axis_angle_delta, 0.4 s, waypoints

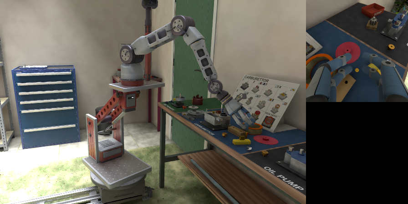R 986 181 85, 68 26 -68, 36 -93 0, 25, tips 18 -20 147, 18 20 147, -18 21 146, -18 -20 146. Base. Camera 1515 -885 473, -75 62 -25, 63 77 1

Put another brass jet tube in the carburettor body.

position: 0.1 0.1 -3.0; rotation: -0.12 -0.98 0.16 0.1; gripper: 2.4; thumb: 0.0 -0.1 0.0; index: 0.0 0.0 0.0; middle: 0.0 0.0 0.0; ring: 0.0 0.1 0.0
base: 0.0 0.0 0.0
